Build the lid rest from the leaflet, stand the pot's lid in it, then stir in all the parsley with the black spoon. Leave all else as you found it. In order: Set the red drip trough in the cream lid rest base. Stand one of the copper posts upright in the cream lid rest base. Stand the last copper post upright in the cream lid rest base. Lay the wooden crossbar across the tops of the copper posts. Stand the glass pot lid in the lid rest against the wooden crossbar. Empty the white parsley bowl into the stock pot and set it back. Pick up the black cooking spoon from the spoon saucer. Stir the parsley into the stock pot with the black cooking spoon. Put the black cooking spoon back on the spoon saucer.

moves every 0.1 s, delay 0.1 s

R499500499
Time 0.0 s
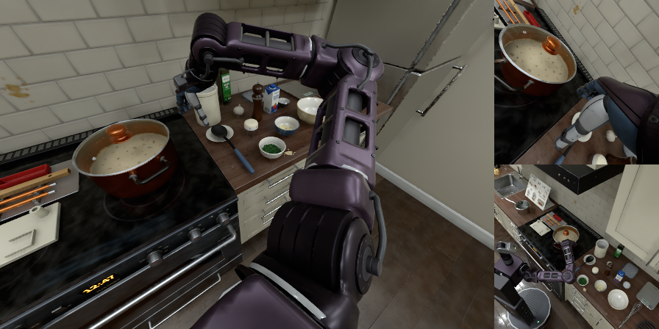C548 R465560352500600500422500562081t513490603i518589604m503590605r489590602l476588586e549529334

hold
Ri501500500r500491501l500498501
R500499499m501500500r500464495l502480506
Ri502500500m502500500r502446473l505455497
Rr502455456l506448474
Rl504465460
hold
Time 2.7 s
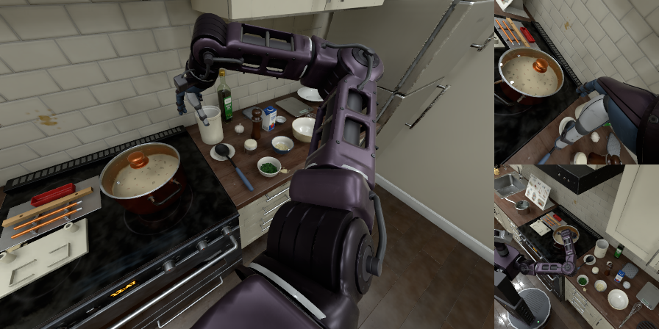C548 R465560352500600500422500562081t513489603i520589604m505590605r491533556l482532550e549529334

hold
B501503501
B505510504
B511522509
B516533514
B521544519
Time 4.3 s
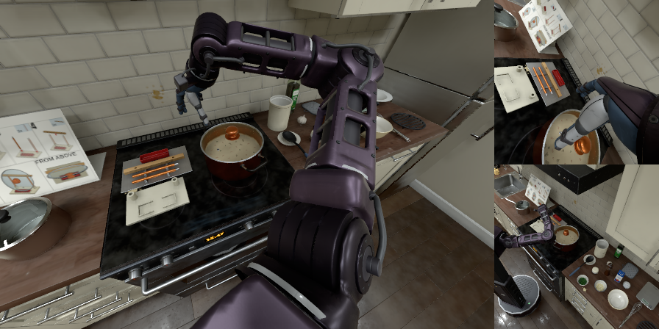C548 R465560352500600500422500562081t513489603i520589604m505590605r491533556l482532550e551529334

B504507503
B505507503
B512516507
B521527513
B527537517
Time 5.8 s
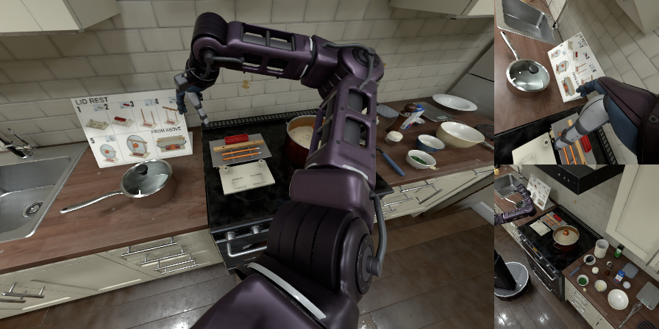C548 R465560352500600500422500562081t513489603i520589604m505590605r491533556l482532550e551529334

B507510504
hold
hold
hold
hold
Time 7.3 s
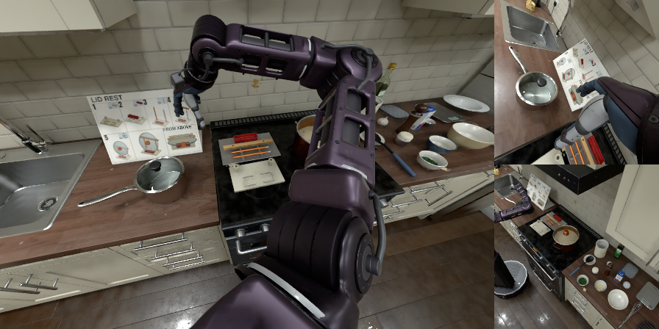C548 R462561349494599491423501564081t513489603i520589604m505590605r491533556l482532550e549530334

R480500470466511518500
R479495467458515519500
R478488468451519520500
R479481473443522520500
R481473481436525520500
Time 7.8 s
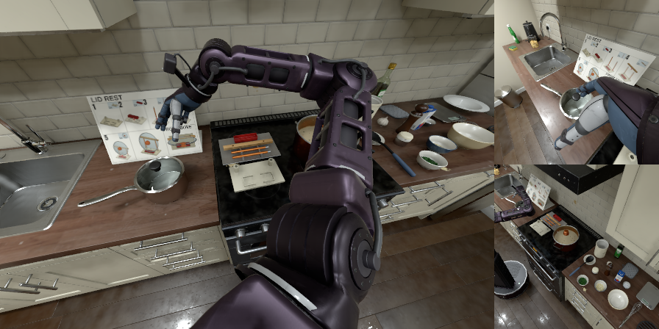C548 R450558331453561436438528573081t513489603i520589604m505590605r491533556l482532550e552538335

R485468494429527518500
R491467510423529517500
R497470528417531515500
R504479544413531514500
R513492557410532515500
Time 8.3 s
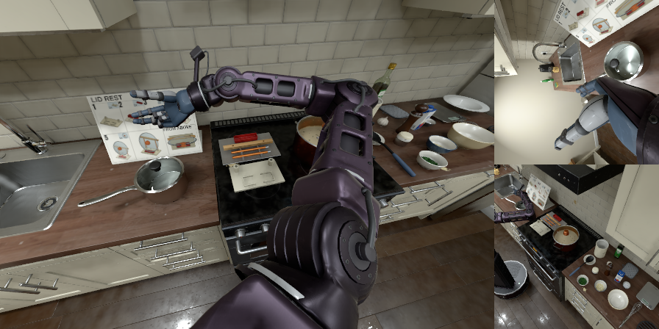C548 R444541334419466452448579531081t513489603i520589604m505590605r491533556l482532550e557545334

R522510565409533516500
R532529567409534517500
R542546563410536519500
R551559553414538520500
R556567539420540521500
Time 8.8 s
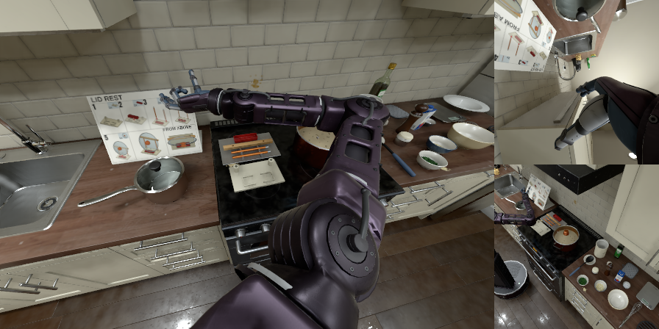C548 R458549370444467576419539457081t513489603i520589604m505590605r491533556l482532550e565552329

R558563525427542523500e517503488
R556553513435544524500e516500488
R552545502443544523500e514499489
R547537495451543522500e513499490
R542530491457542521500
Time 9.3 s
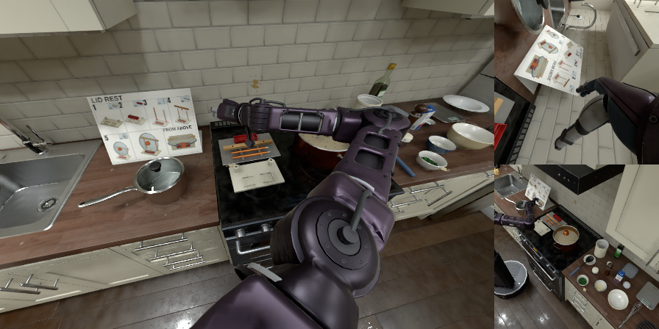C548 R490584381503572570409473532081t513489603i520589604m505590605r491533556l482532550e574554322

R536523488463539518500
R531518485469535515500
R525514484474531512500
R519511485479526509500
R515508488484521507500
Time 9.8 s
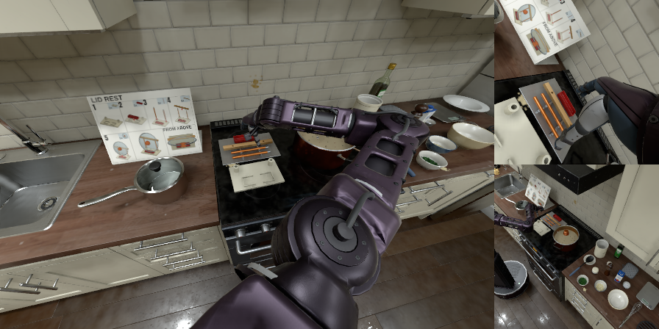C548 R506595374505598519451486586081t513489603i520589604m505590605r491533556l482532550e578554318

R510505491489514504500
R506503494493509502500
hold
hold
hold
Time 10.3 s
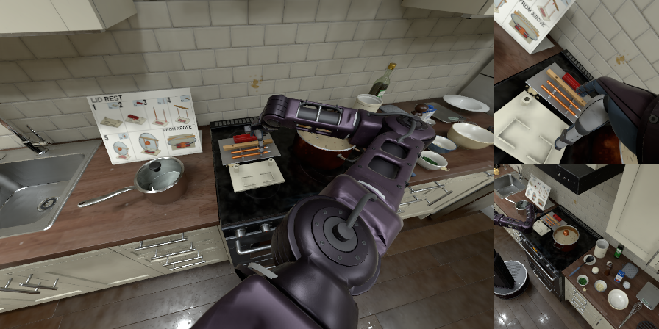C548 R511598369500600500473500596081t513489603i520589604m505590605r491533556l482532550e579554317

hold
hold
R498499499
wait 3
R497505511t500509501i500488501m500491500
R494511524t500512501i500485501m500488500
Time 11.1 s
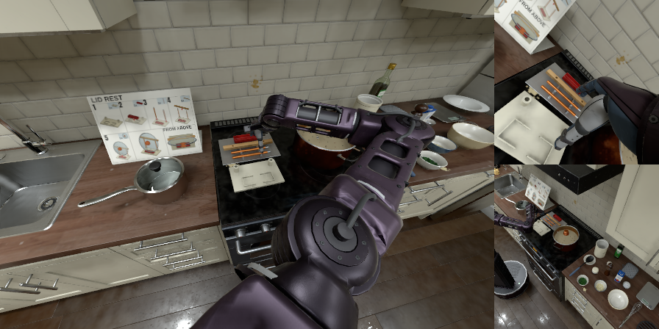C548 R511598369500600500473500596081t513490603i520589604m505589605r491533556l482532550e578554318

R491517537t500513501i500487500m500488500
R489520544t500512500i500491500m500488500
R488521549t500505500m500495500
R488522549t500506500m500495500
R489521549501501501500t500504500m500499500
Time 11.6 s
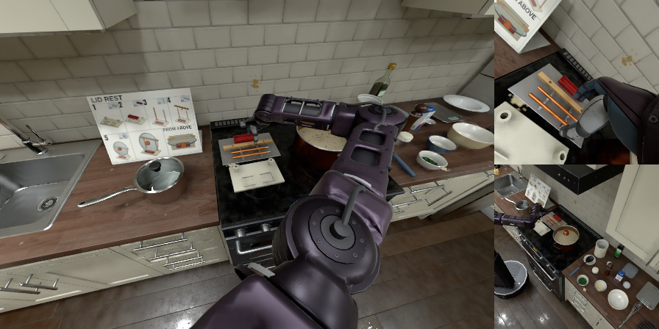C548 R507606387500600499473501596054t513506605i520571605m505573605r491533556l482532550e569552326

R489522549t500513499i500495499m500494499r500501498l500501499
R489521549t500504500i500498500m500497500r500501499
R489521549t501513499i500493500m500492499r500500498l500501498
R490519544t500495500i500502500m500501500r500500501l501500501
R491516537t500494500i500503500
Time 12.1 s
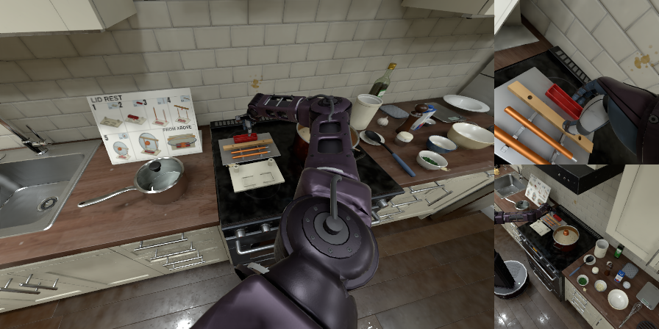C548 R502617412500600499473501596040t513515604i520567605m505568605r491534555l482533549e548554338

R493512528l500500501
R495508520
R498504509
hold
hold
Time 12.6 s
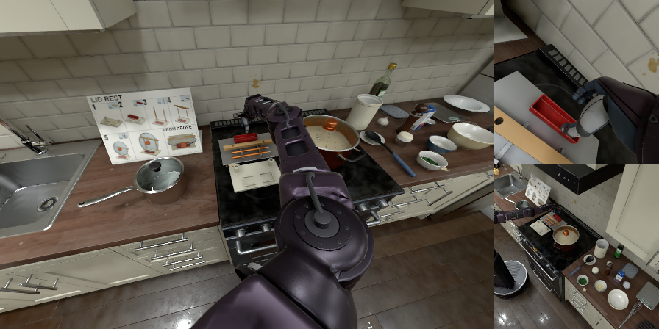C548 R500623426500600500473500596048t513509604i520570605m505570605r491534556l482533550e527562341

R500499498
hold
R499499498
hold
hold
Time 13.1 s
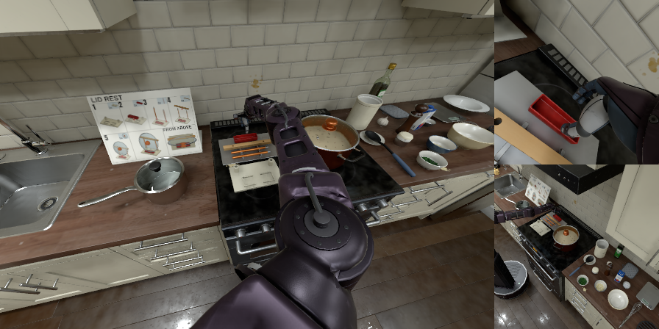C548 R500623426500600500474500596048t513509604i520570605m505570605r491534556l482533550e526563341

hold
R501498496
hold
hold
hold
R501511498500502500500
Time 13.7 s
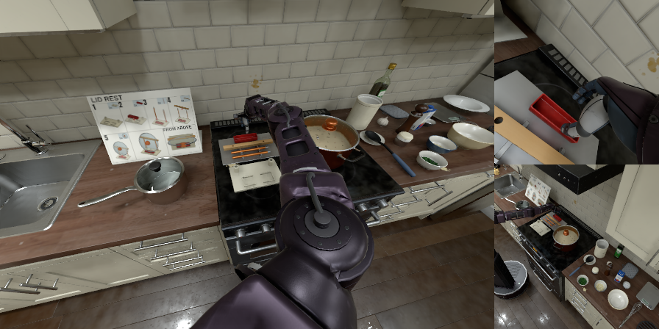C548 R500623426500600500474500596048t513509604i520570605m505570605r491534556l482533550e527562342

R501523498500503500500
R500528498500503500500
R500526498
R501520496e470522493
R501513495e477515493
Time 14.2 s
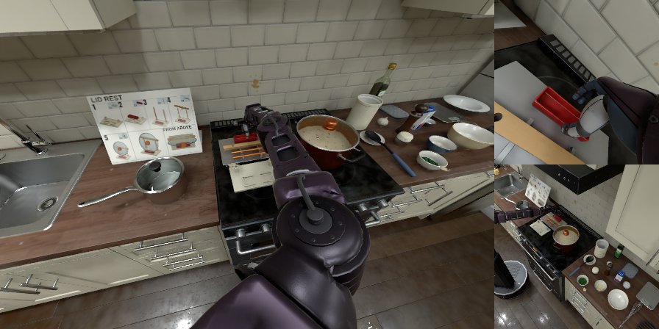C548 R500634426499600500477500597048t513509604i520570605m505570605r491534556l482533550e515572339

R501505496e489507496
Re497502498
Re501499499
Re502499499
Re501501498
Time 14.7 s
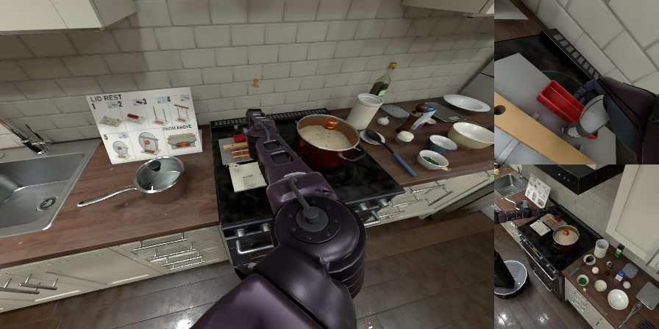C548 R501636425499600500477500597048t513509604i520570605m505570605r491534556l482533550e512573339

Re501501498
Re502499499
hold
hold
hold
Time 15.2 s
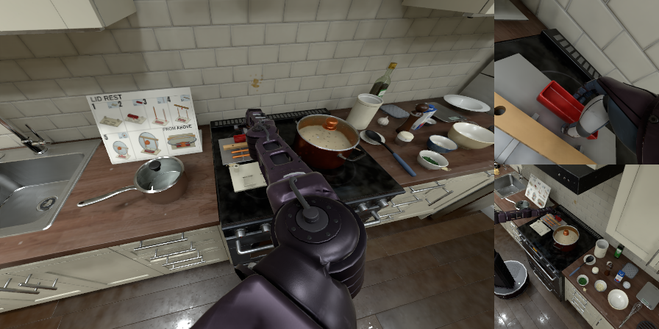C548 R501636425499600500477500597048t513509604i520570605m505570605r491534556l482533550e513573339

Rt500506500i500495500m500495500
hold
Ri500495500
Rt500504500i500495500m500496500
Rt500501500i500495500m500496500
Rt500499500i500500499m500496500
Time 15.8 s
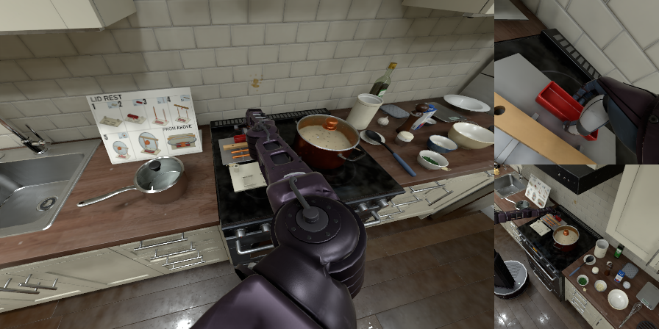C548 R501636425500600500477500597038t513514604i520565605m505565605r491534556l482533550e513573339

Rt500504500i500499500m500499500
Rt501511498i500497499m500498499r500500498l501500499
Rt501517497i499493499m500496499l501500498
Ri499492499m500494498r500500497
R500495498t501515497i499491498m500492498l501500498
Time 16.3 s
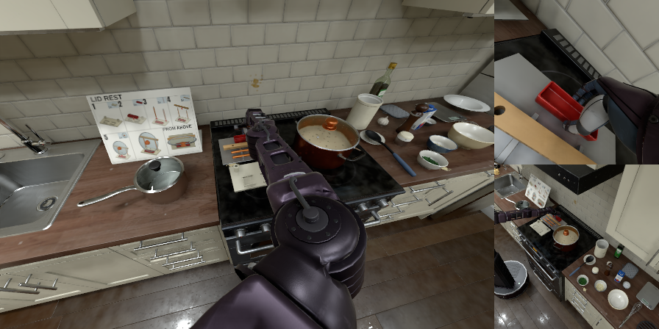C548 R501636425500600500477500597036t513516604i520564605m505564605r492534554l482533549e513573339

R499487501r500500498l500500498e505493503
R498480501r500500498e532484506
R501472495501500499500i499492499r500500498l500500498e558474509
R504467486
R506470476501500500500r500500498l500501498
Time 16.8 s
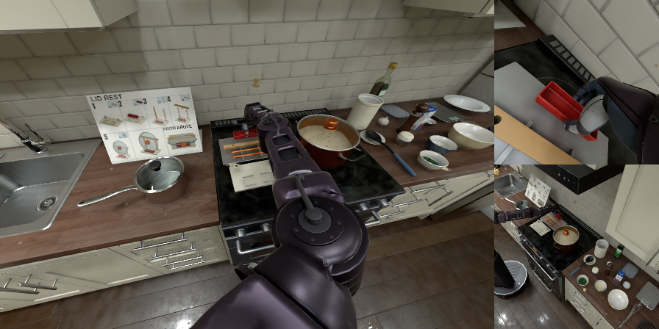C548 R501629426501600500477500597035t513515604i520563605m505563605r492534551l482533546e524567341

R506482463501500500500
R507492453502500500500
R509496446502500501500r500501498l500501498
R510498442502500501500
R511499440502499500500
